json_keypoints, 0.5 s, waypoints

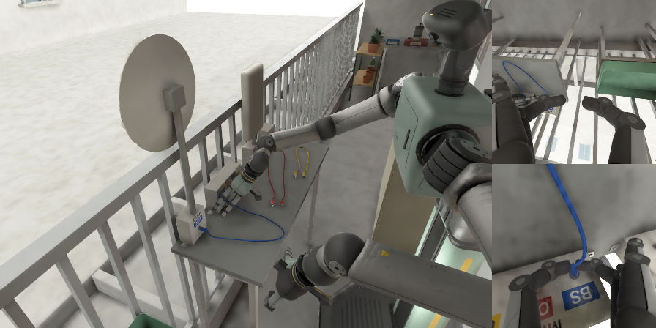R 702 -44 37, 53 13 -84, 17 95 26, 3, tips 0 -13 128, 23 87 142, 0 9 130, -23 78 145. L 444 400 168, 43 -29 -86, 34 93 -15, 22, tips 0 21 129, 23 -101 131, 0 -19 131, -23 -103 129. Base. Camera 386 882 866, 21 -81 -55, -97 -23 -3
{"right": {"points": [638.6, -59.7, 137.7, 700.3, -55.1, 34.2, 704.2, -32.8, 40.2], "thumb": [0.0, -12.7, 128.3], "index": [23.0, 86.7, 141.5], "middle": [0.0, 8.5, 130.4], "ring": [-23.0, 78.2, 145.0]}, "left": {"points": [392.4, 435.2, 271.0, 450.9, 419.8, 165.2, 436.3, 380.5, 171.4], "thumb": [0.0, 20.6, 128.8], "index": [23.0, -100.9, 130.8], "middle": [0.0, -19.3, 130.9], "ring": [-23.0, -102.8, 129.0]}, "base": [0.0, 0.0, 0.000]}

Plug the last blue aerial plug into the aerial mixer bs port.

{"right": {"points": [637.4, -60.0, 137.7, 697.7, -60.0, 32.6, 703.3, -27.9, 41.3], "thumb": [0.0, -18.6, 129.3], "index": [23.0, 98.4, 133.1], "middle": [0.0, 16.3, 130.4], "ring": [-23.0, 96.3, 134.3]}, "left": {"points": [392.8, 435.2, 271.4, 450.9, 419.5, 165.5, 436.6, 380.1, 171.9], "thumb": [0.0, 20.6, 128.9], "index": [23.0, -102.8, 128.8], "ring": [-23.0, -102.0, 129.7]}, "base": [-0.6, 0.3, 0.000]}
